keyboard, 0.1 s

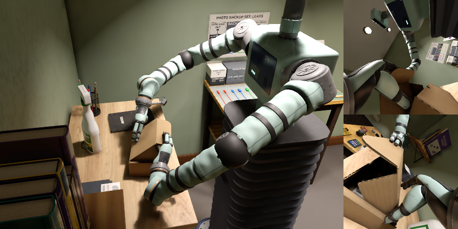R -122 688 915, -17 97 -20, -15 -22 -96, 78, tips 11 -6 104, 16 84 106, 4 85 105. L -26 663 822, -20 33 92, -36 85 -38, 80, tips 13 17 101, 18 -76 105, 3 -75 105. Base. Camera 773, 1 54 84, 100 -1 0

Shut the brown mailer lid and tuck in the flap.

R> x1 L> x16 index 0 6 0
